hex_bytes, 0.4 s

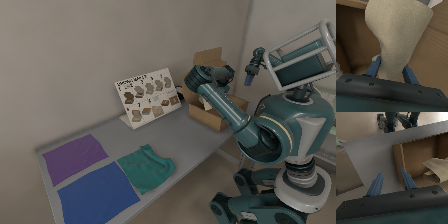R 539 445 1088, -22 95 -21, -72 -31 -63, 48. L 280 450 952, -7 83 55, -56 -49 66, 54. Base. Camera 624, -1 52 86, 100 2 0

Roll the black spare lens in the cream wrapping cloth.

8008008008008008009136D08CCA158008008008CC800800800
